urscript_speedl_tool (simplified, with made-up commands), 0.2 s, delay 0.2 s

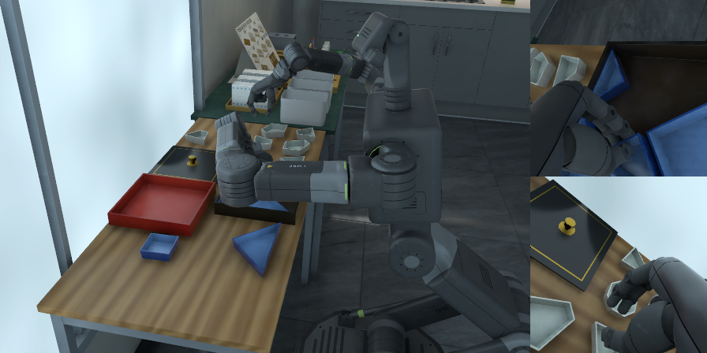R 5 632 1574, 0 100 -1, -98 0 21, 22, tips 15 29 125, 24 65 125, 6 65 125, -10 41 66, -21 39 60. L -2 754 1313, -6 100 -3, -78 -7 -62, 0, tips 15 -38 124, 24 -50 125, 6 -52 125, -11 -43 56, -22 -42 51. Base. Camera 797, 1 49 87, 100 -2 0

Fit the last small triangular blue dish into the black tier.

right: speedl(in_tool([0.000, 0.000, 0.000, 0.00, 0.00, 0.00]), a=5)
right: rq_move(197)
right: set_thumb([0.000, 0.000, 0.000])
right: set_index([0.000, 0.000, 0.000])
right: set_middle([0.000, 0.000, 0.000])
right: set_ring([0.000, 0.000, 0.000])
right: set_little([0.000, 0.000, 0.000])
left: speedl(in_tool([0.000, 0.000, 0.015, 0.00, 0.00, 0.00]), a=5)
left: rq_move(254)
left: set_thumb([0.000, 0.000, 0.000])
left: set_index([0.000, 0.000, 0.000])
left: set_middle([0.000, 0.000, 0.000])
left: set_ring([0.000, 0.000, 0.000])
left: set_little([0.000, 0.000, 0.000])
set_base([0.000, 0.000, 0.00])
